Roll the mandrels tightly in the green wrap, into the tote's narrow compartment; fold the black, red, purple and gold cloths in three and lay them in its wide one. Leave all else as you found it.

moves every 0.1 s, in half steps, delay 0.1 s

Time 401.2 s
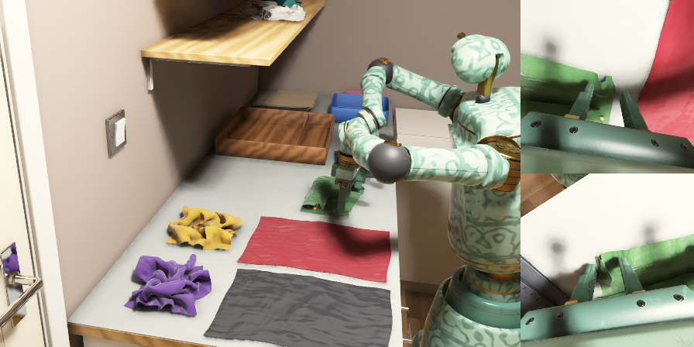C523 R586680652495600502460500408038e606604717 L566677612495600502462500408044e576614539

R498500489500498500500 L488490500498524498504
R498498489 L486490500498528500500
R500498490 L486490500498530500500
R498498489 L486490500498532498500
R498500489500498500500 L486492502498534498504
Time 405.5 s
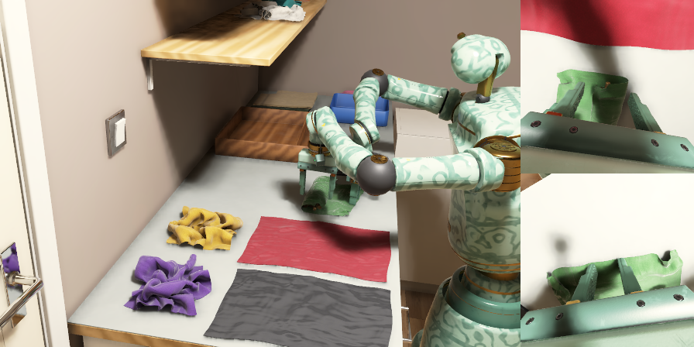C523 R579685634497600501465500406035e598610700 L547672617500600500405500533072e573627549

R500506500
R500506500
R500506500
hold
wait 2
R500504500498500502496
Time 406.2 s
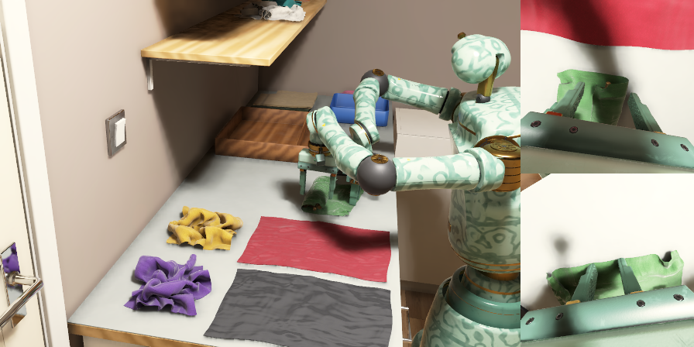C523 R579686634497600501465500406035e598610699 L547672617500600500405500533072e573627549

hold
R500504500500500500500
hold
R500504500500500500495
hold
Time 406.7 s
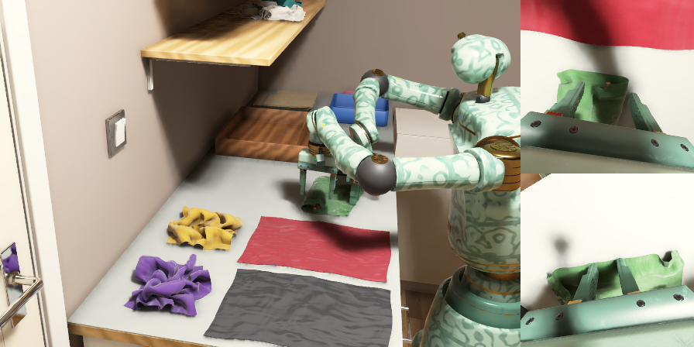C523 R579686634497600501465500406027e598610700 L547672617500600500405500533072e573627549

hold
hold
R500504500500500502496
hold
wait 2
R500506498500500500495
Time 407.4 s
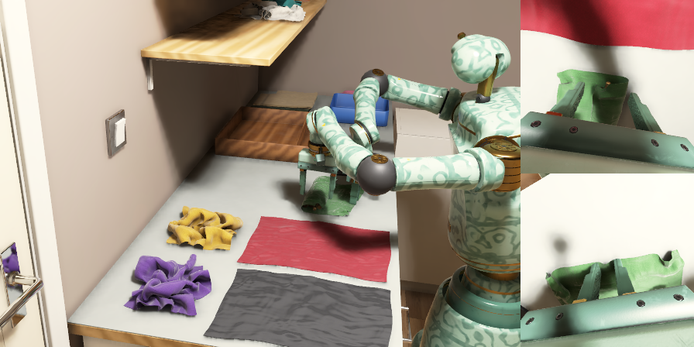C523 R579686634497600501465500406023e598610700 L547672617500600500405500533072e573627549

hold
R500504498
hold
R500504500498500500495
hold
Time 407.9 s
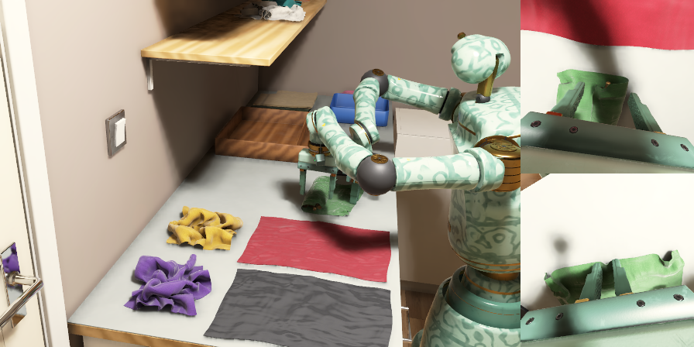C523 R579686634497600501465500406018e598610700 L547672617500600500405500533072e573627549

hold
hold
R500504498500500502495
hold
hold
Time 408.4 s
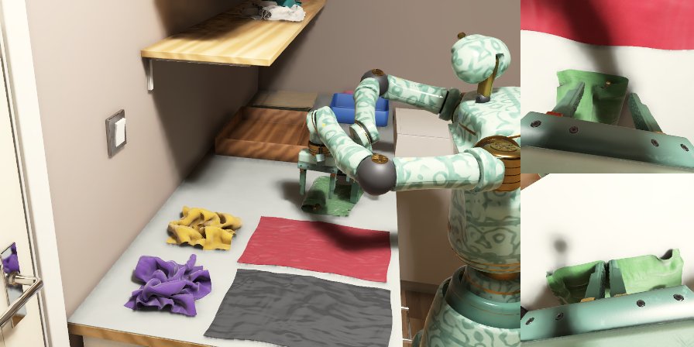C523 R579686634497600501465500406009e598610700 L547672617500600500405500533072e573627549

hold
R500506498500500500497
hold
R502504500500500500505
hold
R500504500500500500497
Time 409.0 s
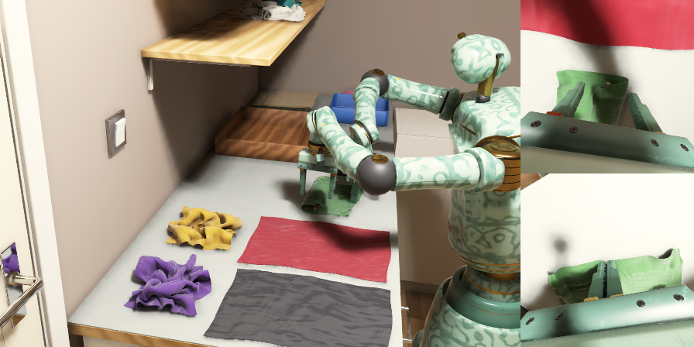C523 R579686634497600501465500406004e598610700 L547672617500600500405500533072e573627549

R502504500500500500497
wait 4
R500506500
hold
hold
hold
R502502498500498510500 L501500506500498500503
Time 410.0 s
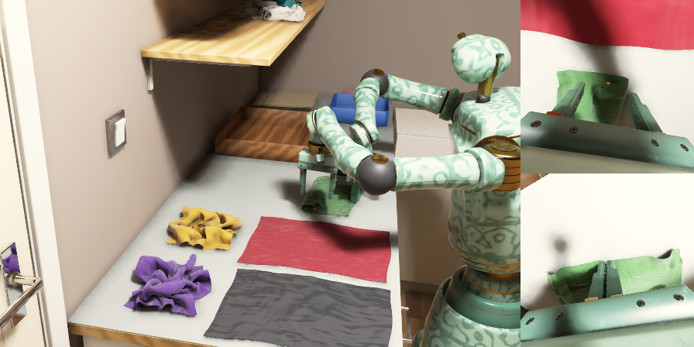C523 R579686634497600501465500406002e598610700 L547672617500600500405500533072e573627549

R504500499503498521500 L502500514500498500504
R507498497505498529500 L505498521500496500500
R507496495505496531500 L506498525
R507494497504496527500 L506498527500496500500
R504494499503498519500 L505500531500498500503
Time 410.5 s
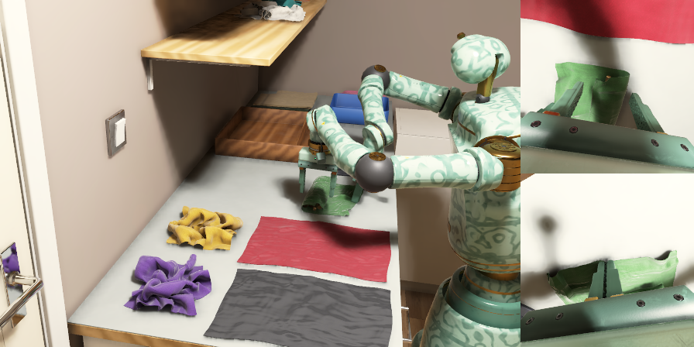C523 R580685634481598504466497406002e599605698 L548672620500600500405500530076e572627553

L506502535
R502498498501500504500 L508504538
L509506542
L509510546
L511512546e501516543
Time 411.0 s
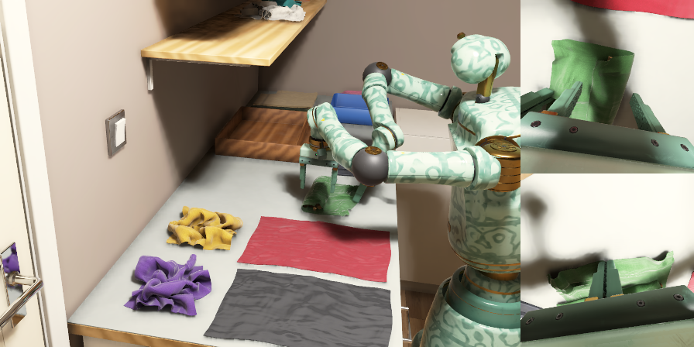C523 R580685633469595506468495405002e599603696 L549673629500600499404500529079e572626562

L511510544
L508510536
L506506527
L506504515502500500500
hold
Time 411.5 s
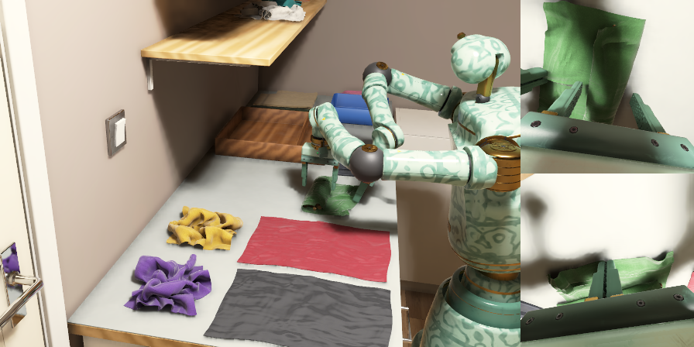C523 R580685633469595506468495405002e599603696 L552676641500600499404501529079e572629572

hold
L500498500
L500500500
L500508500
L502516500
